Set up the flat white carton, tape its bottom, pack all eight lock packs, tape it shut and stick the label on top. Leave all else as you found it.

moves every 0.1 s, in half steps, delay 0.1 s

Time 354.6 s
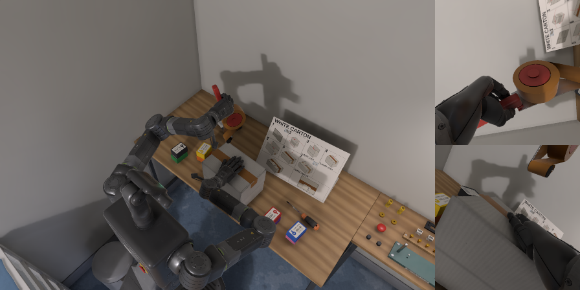C552 R500837464525591534554458573031t556604574i527644595m504655600r482646596l460623584e531799374 L499738489492536593404521484016t515470624i520439625m504439625r487439622l472440610e427761481

Ri500495505r500496505l500500501 L576486377527558497500
Ri500496505l501499503 L568506377528560495500e519518491
Rm500494507r501496505 L564520376528560495500e515524493
Ri499496506 L560534375527560497500t499471488l500504499e515534493
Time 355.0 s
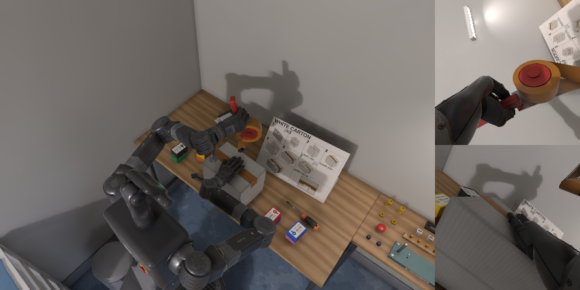C552 R500837464525591534554458573031t556604575i527644595m504655601r482646596l460623584e531799374 L515736466529519594406521525016t515470624i520439625m504439625r487439622l472440610e432763479

Ri499496505m500493507r501495505 L555542375527558497500e516538492
L551548374525556496500e517538490
Rm500493507r500495505 L545546382522550496500
Rr500495506 L529532422514534498500
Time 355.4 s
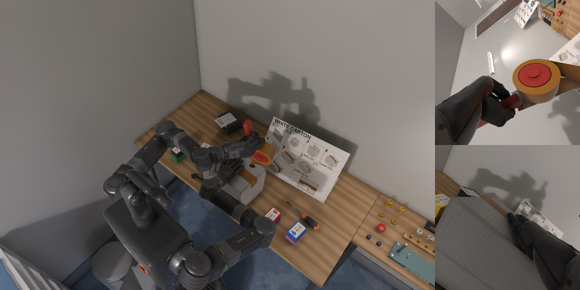C552 R500836465525591534554458573030t556604575i527644596m504654601r482645597l460623585e531799374 L527744441562503578422515561016t515470624i520439625m504439625r487439622l472440610e436770477

Rr501495506 L510512468
Ri500496505
Rm500493508
hold
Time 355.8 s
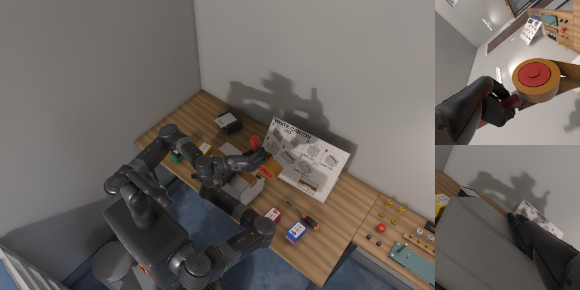C552 R500836464525591534554457573030t556604575i527644596m504654601r482645597l460623585e531799374 L530747433570500571429512570016t515470624i520439625m504439625r487439622l471440610e436771476

hold
hold
L498498503i500516494m500505499l502503499
hold
L498498503
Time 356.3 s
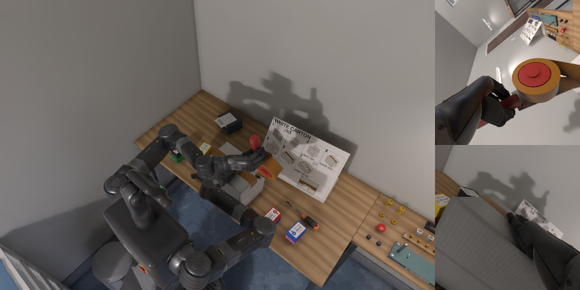C552 R500836464525590534554457573030t556604575i527644597m504654602r482645597l460623585e531799374 L530747434570500571429512570016t515470624i520439625m504439625r487439622l472440610e436771476

Ri499496504
hold
hold
L502542504498498499500
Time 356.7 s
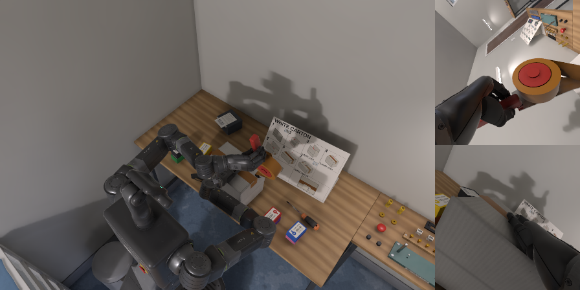C552 R500836464525590534554457573030t556604575i527643597m504654602r482645597l460623585e531799374 L530747434570500571429512570016t515470624i521439625m504439625r487439622l472440610e436771477

Rm500492508 L505586511
L506614512500498500500
Ri499496505 L504600508501498498500
L502592501e481564496
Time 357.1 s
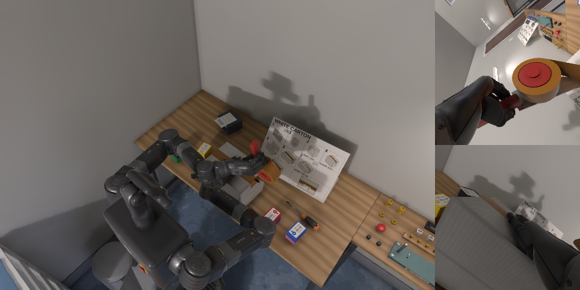C552 R500836464525590534554457573030t556604575i527643597m504653602r482645598l460623585e531799374 L531761436569500572428513569016t515470624i521439625m504439625r487439622l472440610e434782477

L498582499e482552494
Ri499497504 L498552499e488532496
Ri500497503r501496504 L498522499e494516498
Ri499495505 Le500502500
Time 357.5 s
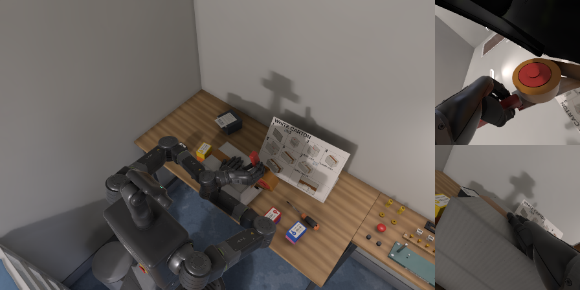C552 R500836464525590535554457573030t556604575i527644597m504653602r482645598l460623585e531799374 L531777436569500573428513568016t515470624i521439625m504439625r487439622l472440610e431792476

Ri500496503
hold
Ri500497502 L495498504507500507500
Ri500497502m501494507 L489502512521500522500
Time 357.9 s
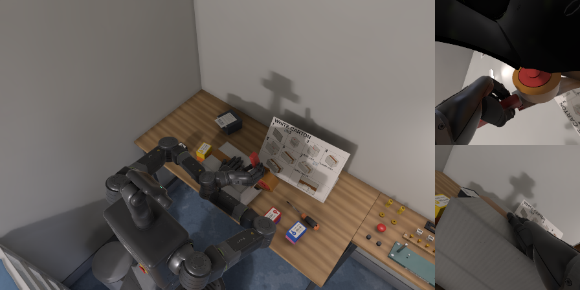C552 R500836465525590535554457573029t556604575i527643598m504653602r482644598l460623585e531799374 L531777436569500573428513568016t515470624i521439625m504439625r487439622l472440610e431792476

Ri500498501m501494506 L487504515534500534500
Ri500498501r501497503 L489502512541500542500
Ri500498501 L494500508543500546500
Ri500497500 L497498505543500546500t494474489i500522492r501502499l499500500
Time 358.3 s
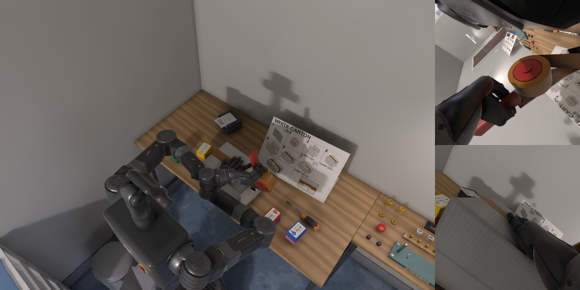C552 R500836464525590535554457573030t556604575i527643598m504653602r483644598l460623585e531799374 L530778438569499572429481568015t520467624i520435626m504439626r487442621l473443609e431777479

Ri500498499r500497503 L498498503545500547500t491476490i500524491
Ri499498499 L496496502545498547500t487477490i500523492
Ri499501498 L496494502536498538500
Rt499500500i499499502r500496505 L497492500520498524500t481478490m500501499e516450484
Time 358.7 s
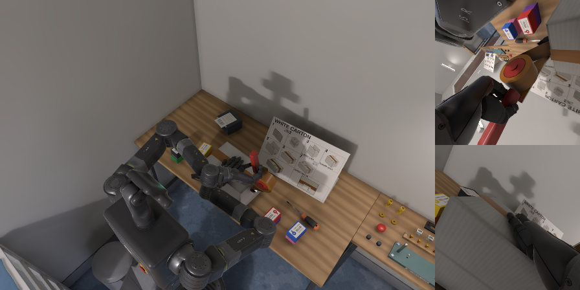C552 R500836464525591534554457573030t556604575i527643595m505654601r483645597l460623585e531799374 L530778439570499572439447559013t527465623i519433626m504442625r488444620l472443609e434765477

Rm500493508l500500501 L495492507499498502500
Ri500498503m499493508 L491492513477498476500t479479490i503525491
Ri500498503m499492508l500500501 L489494519464498462500
Rt499501500m499492508 L488494521457498454500
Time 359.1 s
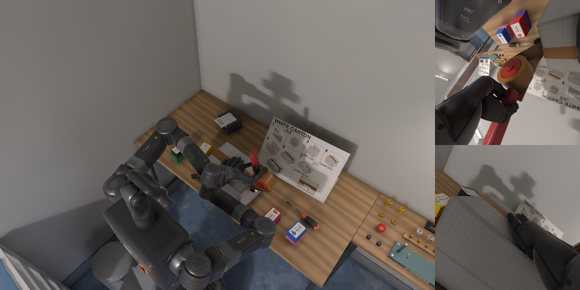C552 R500837464525591534554458573030t555604574i527644595m505654601r483646597l460623585e531799374 L529777439569500572440444558012t527463623i518432626m504441624r488444620l472443609e434762477

Ri500498503 L489494519455500453500
Rt500500499i500499502m500492509l500497503 L490494517454500450500i501525492m501505498
Rt501500500l500500499 L488492521454500450500
Ri500498503l500501498 L484488526453498449500t486478490i499526491m501507497e455598497
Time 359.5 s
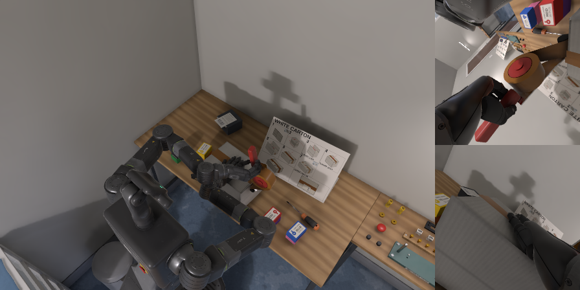C552 R500836464525590534554457573030t554604574i526644596m504654601r482645597l460622587e531799374 L528777443569501572429485569015t521465623i521433626m504438626r488443620l472443609e426780481

Ri500497503r500496505l499502497 L479478536453500449500i499523491
Rl499501497 L472468549451500448500t489474489i499520493
Rr500496504l499501496 L473470547461500458500t491472488i499517493m500505498
Ri500497504r500494506 L482482529479498475500i499514495m500504499l501503499
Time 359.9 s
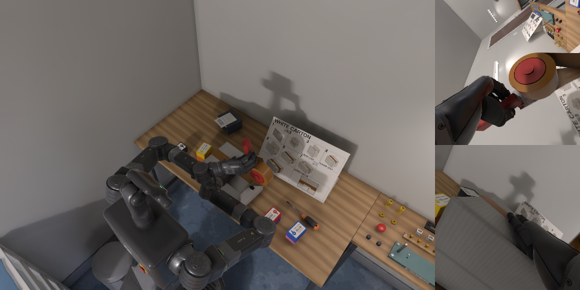C552 R500836464525590534554457573030t556604574i526643596m504654602r482645598l460622587e531799374 L523773451569501572433537564017t513472625i522441625m505440625r488440621l471441609e414802479

Ri501496504m500493508
Ri501497504r500496504l501500501 Lt497469487i499510496m500503499
Rm500492507 Lt498468488i498509497r500505498l502505499
Rm500490509r501496504l501499503 L499498502
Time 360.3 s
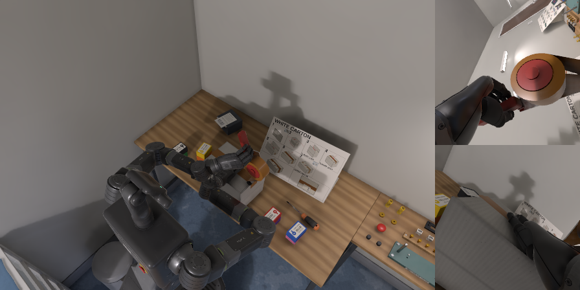C552 R499836464525590534554457573030t556604574i526643597m504654602r482645598l460623583e531799374 L522771453569500572435545562017t510473624i522443624m505440625r488439621l471439610e413804479

Ri501497503m500491508l500500501 L491500516495500497500t499468487
Rm500492507 L481502533492502497500t500468488i499510496
Rm500492508 L474504543l501505499
R498512496m500493508r500496504 L473506542499500502500t501469488i500511496
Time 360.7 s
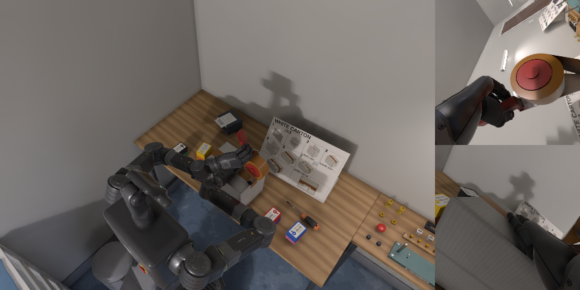C552 R500836464525590534554457573030t556604574i527643597m504653601r482645597l460623586e531799374 L520772457569501572436547561017t511472624i521442625m504440625r487439621l471439610e408804480

Rm500493508l500500499 L476510534507500510500
Rm500492508 L477510528518500520500m500503499
L481512523526500529500e464424533
L479512522528500533500i498516494m500504499e465418532
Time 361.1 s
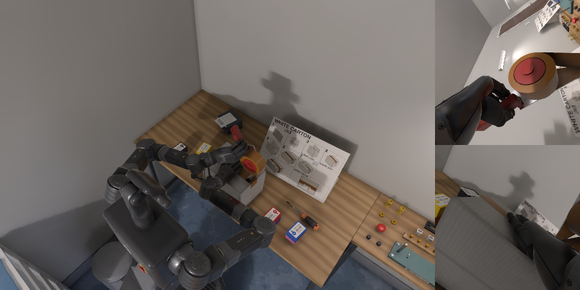C552 R500836464525591534554457573030t556604574i527643597m504653602r482645597l460623585e531799374 L515773463569502572433537564017t515469624i522437626m504439625r487441621l472443609e399797485

L472510529520498524500t496473489i498520493m500505498l501500500
Rm500492509 L463508535t494475490i499523492
Ri501497504r501496505 L471502526t492475490i500524491r500500501l500499500
Rm500492509
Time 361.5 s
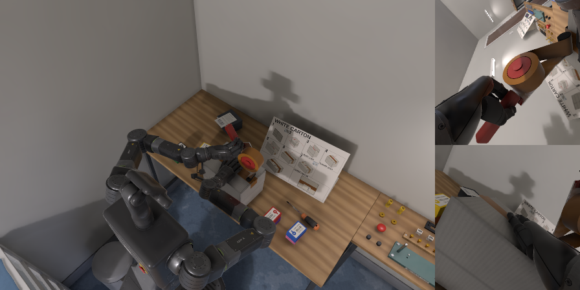C552 R499836464525591534554458573030t556604574i527643597m504654602r482645597l460623585e531799374 L509775469569503573429522567016t519467624i520434627m504439625r488444619l473443609e391790487

L500500500502500501500t490475489
Ri502497503r501496504 Lr500502500
Rm500493508
Ri501498502m500493507 L503502500t489475489l500501500
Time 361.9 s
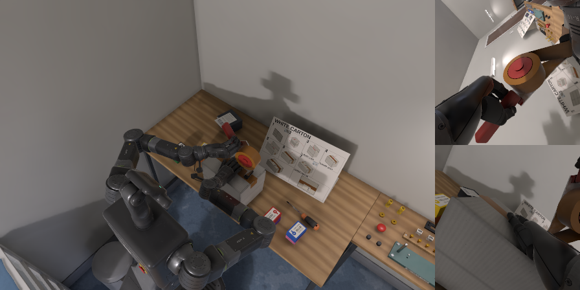C552 R499836464525590534554457573030t556604574i527644597m504654602r482645598l460623585e531799374 L508775470569502573429523567016t519467624i521434626m504439625r488444621l472443609e390790487

R500500500i501497503m500493507 L497500500502502501500
R499480509 L488498503504504501500r500502499
R475472487m500492507e498484513 L481498506
R428478439i500499501e489500512 L480498510504502501500t488475489l500499500
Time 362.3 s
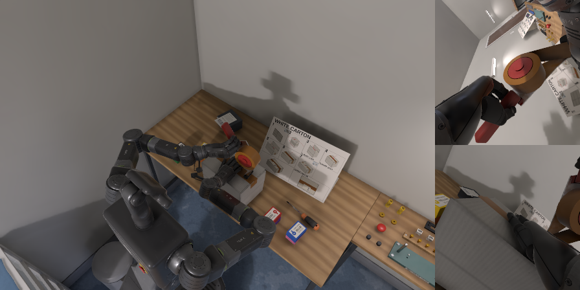C552 R499835465525591533554459573028t556604574i527642598m504651604r483643599l460623585e531799375 L507775470570501572430523568016t519467624i521434626m504439625r488445621l472444609e388790487

R404494407i499502498m501496503r500503498e484518508 L482498512
R415510412m500503498r499503496e478530506 L481496513
R451522445i499502498m500505496 L480498515
R479530475m500504496 L479500519
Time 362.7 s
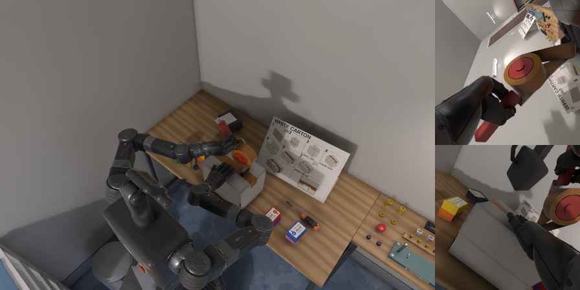C552 R484834451523592532555460574027t556604574i527643598m504649606r483644600l460623585e527802376 L503774473570500571431523568016t518468624i521434626m504439625r487444621l472443609e381789487

R494526491m500501499r500502497 L472502529
Rr500497503 L460500543
Rr500497503 L449500554
Rr500499500l500500501 L444500558
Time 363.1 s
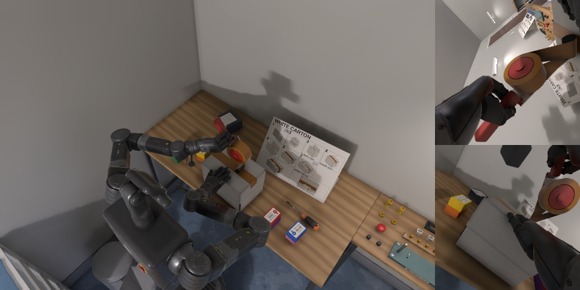C552 R483837449525591533554459573031t556604574i527645595m504655600r482646596l460623584e527803376 L497774480570500571431523569016t518468624i521434626m504439625r487444621l472443609e370787485

Ri500498503m501496504r500496503 L444500561
Ri501497503m501496505r500499500 L445500559
Ri501498503m501495505r501496503 L446502558
Ri501497503m501495506r500498500l500500499 L448502556
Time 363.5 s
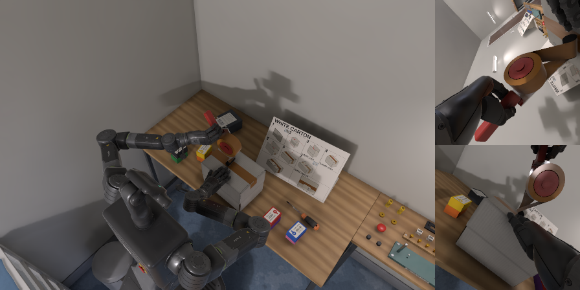C552 R482837449525591534554458573031t556604574i527645595m504655600r482646596l460623585e527804376 L486774491570500571431523569016t518468624i521434626m504439625r487444621l472443609e356784481

Rr500496503 L452502554
Ri500496504m501495506r500498500 L454500551
Rm501494507r500499499l500499501 L456500547
Rm501493507r500498500 L459500544
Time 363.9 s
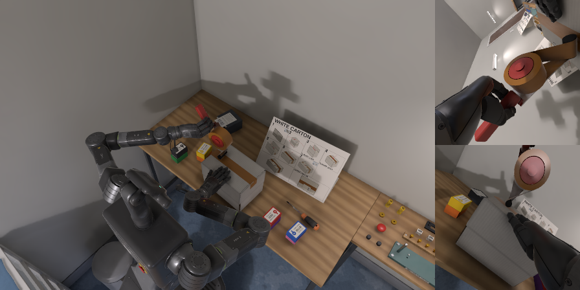C552 R482837449525591534554458573031t556604574i527645595m504655600r482646595l460623584e527804376 L476774501571500571431523569016t518468624i521434626m504439625r487444621l472443609e348784476

Ri500495505m501493508 L470502532
Rm501493508r500499502 L483502520
Ri500495505m501492508r500499502l500499501
Rm501492509r500499503l500499502
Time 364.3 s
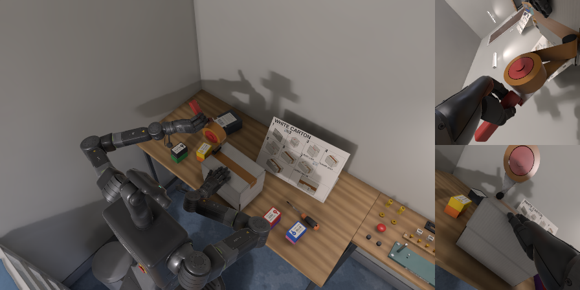C552 R482837449525591534555458573031t556604574i527644595m504655600r482645594l460623585e527804376 L471774507571500571431523569016t518468624i521434626m504439625r487444621l472443609e345785474

Ri500495506
Rm500492509r500498503 L502500497500500500500
Rm500491509r500498503l499500500 L505496493488500489500
Ri500495506r500498503l499499501 L504494491473500476500
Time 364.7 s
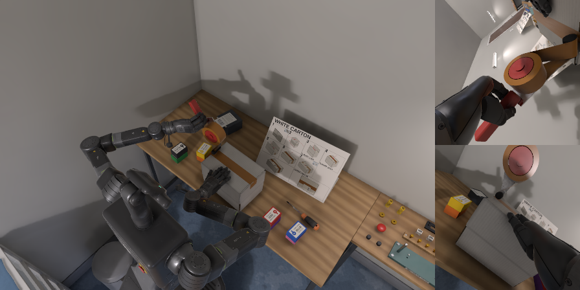C552 R482836449525591534554458573031t556604574i527644596m504655601r482645596l460623586e527804376 L471774507570500571431524568016t517468624i521435626m504439625r487444621l472443609e345787474

Rr500497505 L499494494468500470500
Rm500491509r500497503 L493498500471500472500
Rr500498503 L489502509478498479500t495471488i499515494m501504499l500503500
Rl500501499 L486512512486498485500t501467488i499507497m501501500r501507497l499505499
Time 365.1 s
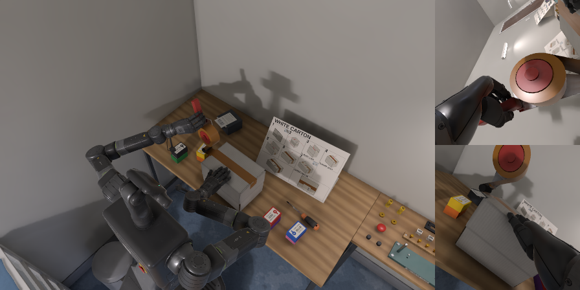C552 R482836449525591534554458573030t556604574i527644597m504654601r482645597l460622586e527804376 L470774506571501571437547562017t507475624i521446623m504441624r487440622l472439610e347801470

L489522512495500494500t503466488i499506498l499506499
Rm501491509 L494530508500500500500t504466488l500505499
Rr500498502l500501499 L498520503t504466488r501506498l500504499
Lt505466488i500508497m499500500l500503499
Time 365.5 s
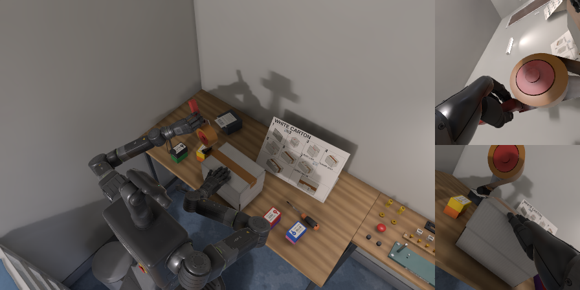C552 R482836449525591534554458573030t556604574i527644597m504654601r482645597l460623585e527804376 L468779508570502571439553559017t508474624i521444624m505441625r487441621l471440610e348810465

Rm501491510r501498502l500501499
Ri500495506r501497503 Lt505466488
Lt505466488m500501500
Ri500495505 Lt506466487
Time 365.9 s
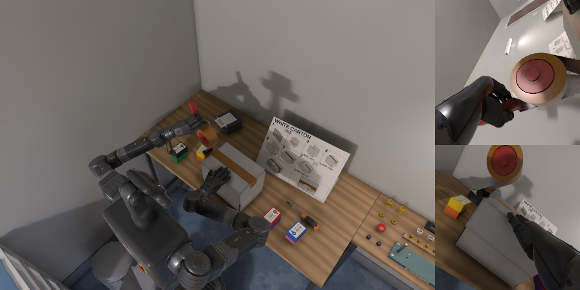C552 R482836449525591534554458572030t556604574i527644597m504654602r482645597l459624584e527804376 L467780508570502571439553559017t509474625i522444624m504440625r487440621l471440610e348810465

Ri500494506m501492509
Ri500495505 L505498496t506467487m500502499
Rm501493508
Rm501492508 Lt506468488
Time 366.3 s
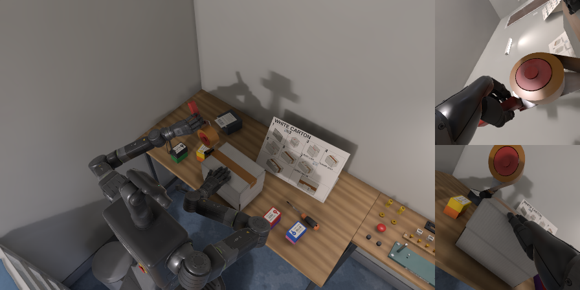C552 R482836449525591534554458572030t556604574i527643597m504654602r482645597l459624584e527804376 L468780508570502571439553559017t511473624i522442625m504440625r487440621l471440609e348810465

Rm501491509 L503496500498500499500
Rm501492508 Li498511495
Rm500493507
Rm500492507 L503498495493500493500t507468487
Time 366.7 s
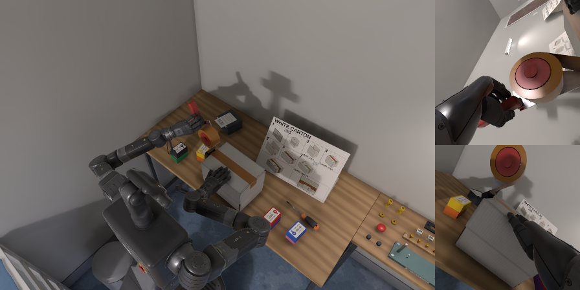C552 R482836449525591534554458572030t556604574i527643597m505654602r483645597l459624584e527804376 L468780508570502571439553559017t512473624i522442625m504440625r487440621l472440609e348810465

Rm500492508 L507500487482498477500
Ri500495505m501491508 L511504481473494466500
L514506478467494460500i499511496l499503499
Rm501491509r500497504 L511506481473496466500t511466488i499507498m500501500l499505499
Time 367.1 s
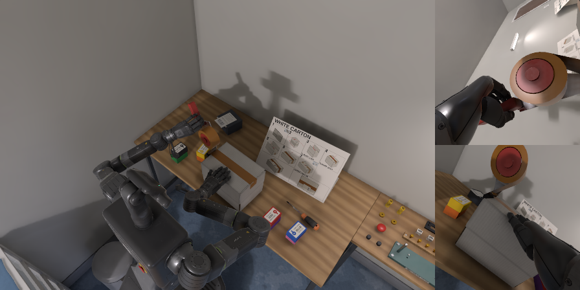C552 R482836449525591534554458572030t556604574i527643597m504653601r482645597l459624584e527804376 L469780506569500573447568551017t509475624i521445623m504441625r488440621l471438610e357825456

Rm501492508 L507508487t514464487i500504499l498507498
L506508492t517462487i500501500m500499500r500507497
Rm501492509 L503504495t519462487i500499501m500505497r500506498l496509498
Rr500498503 Ll496508499
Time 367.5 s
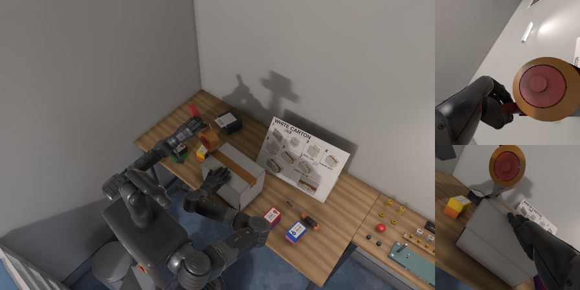C552 R482836449525591534554458572029t556604574i527643597m504653601r482645597l459624584e527804376 L469782505567498574453576545018t506477624i521448623m504441625r488439621l473436610e361832451

Rm501491509 Lt520461486r500506498l496508499
Rm501491509r500499502 Lt521461486l495508499
Ri500496505r501498503 L506500495497500498500t522461486
Rr501497503 L499498502509500511500m500503499
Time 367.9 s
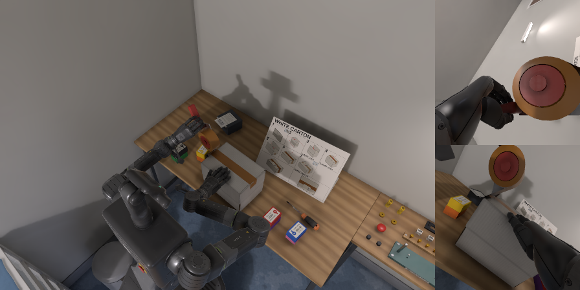C552 R482836449525591534554458572029t556604574i527643597m504653602r482645598l459624584e527804376 L469782505567498574453576545018t507477624i521447623m504442624r488438621l472436610e361831451

Rr501498502 L491498509523502526500t523461485l494507499
Ri500496504 L482494519527502531500l494505499
Rr500498502 L475486524523502526500t517463485i500504498m500504498
R501508496 L471476526514500518500t511465486i499508497m500506497l497502499
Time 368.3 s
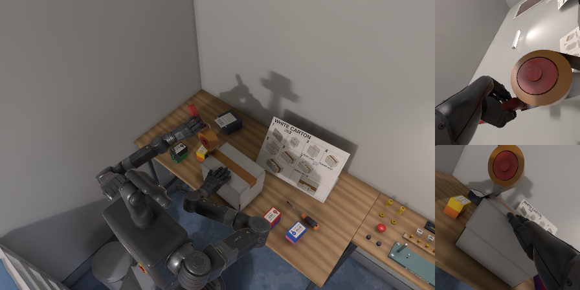C552 R482836449525591534554458572030t556604574i527643597m505653602r483645597l459624584e527804376 L466782508568498573441558556017t520473625i521441625m504440625r488440621l470440610e350817460

R502504494m500491510 L469466522509500509500t506469488i499512496m501508497l500501500
R501494491r500497502 L473456513502500504500t502471489i499514495l505501500
R501482488493498503500 L482448502502500501500
R499468484m500492508 L490442486502500501500t499472489i499516494m500508496
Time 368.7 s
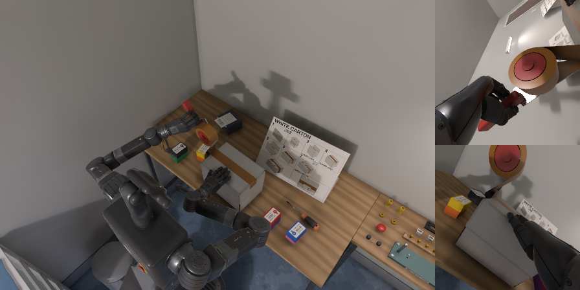C552 R482835449524591533554459573028t556604574i527642599m505652604r483643599l460624584e527803376 L461776512568498573437550560016t524470624i522438626m505440625r488441621l471442609e344807463

R499456484498498503500i500499501m500495505r500501500e508476506 L494440474503500502500
R499446487i500503497 L494442464503500502500t500471488i498514495l500501500
R500440493m500504495r500502499 L493446458505500503500
R500436497i500503497m499506494r500501499 L493452455504498505500t499471489i499514495
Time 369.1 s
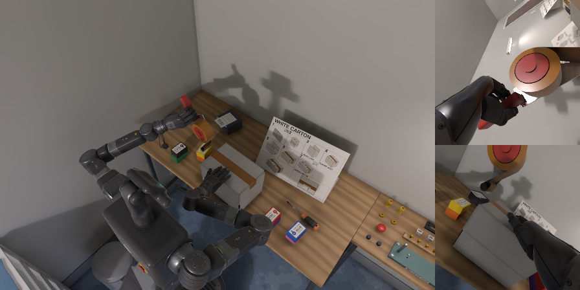C552 R482827446523592532554460574025t556604574i527642599m505646610r483644599l460624584e529798377 L459765507568498573436547561016t522470624i521439626m504440624r488441621l472442609e339795466

R501438498m499507493r500501499 L494456457504500505500
R501456498 L498470469503500502500t498471489
L499484484
R501496498m500500499 Lt497471488l501500499
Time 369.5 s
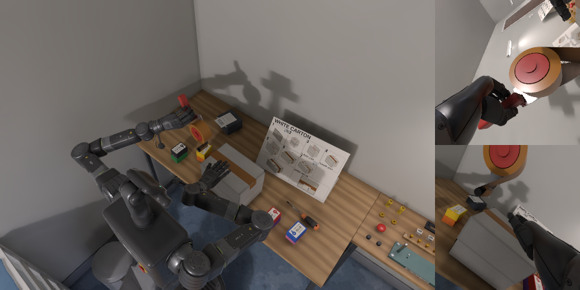C552 R482817446523592532554461575030t556604574i527644597m504653602r482645598l460624584e529795379 L458759500568498573435544562016t521471625i522439626m504440624r488441621l472442610e336787466

hold
Lt497470488i498513495l502501499
hold
hold
